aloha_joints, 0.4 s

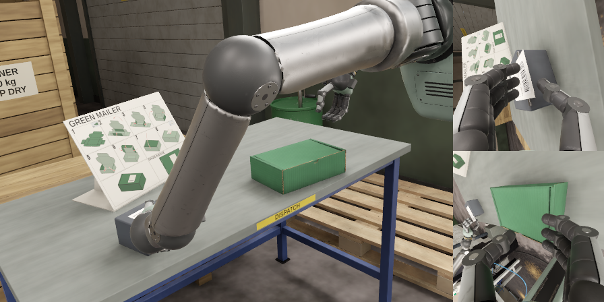R joints 106 49 -123 100 -32 28 -115, 566 -135 182, 6 64 -77, -7 -76 -64, 39, tips 0 -29 145, 23 28 147, 0 27 146, -23 28 146. L joints 68 93 -129 86 34 33 79, 452 549 79, 78 -45 -42, -37 20 -91, 26, tips 0 22 145, 23 -21 146, 0 -21 147, -23 -21 146. Torso joints 762. Base. Camera -346 906 541, 78 -54 -33, -59 -80 -8
[1.180, 1.625, -2.253, 1.503, 0.600, 0.581, 1.382, 0.20, 0.000, 0.022, 0.145, 0.023, -0.021, 0.146, 0.000, -0.021, 0.147, -0.023, -0.021, 0.146, 1.845, 0.860, -2.150, 1.743, -0.550, 0.481, -2.002, 0.31, 0.000, -0.029, 0.145, 0.023, 0.028, 0.147, 0.000, 0.027, 0.146, -0.023, 0.028, 0.146, 0.762, 0.000, 0.000, 0.000]

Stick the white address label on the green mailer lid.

[1.179, 1.625, -2.253, 1.503, 0.601, 0.581, 1.382, 0.08, 0.000, 0.015, 0.145, 0.023, -0.015, 0.146, 0.000, -0.012, 0.146, -0.023, -0.015, 0.146, 1.845, 0.860, -2.150, 1.743, -0.550, 0.481, -2.002, 0.31, 0.000, -0.030, 0.145, 0.023, 0.028, 0.146, 0.000, 0.027, 0.146, -0.023, 0.028, 0.146, 0.762, 0.000, 0.000, 0.000]
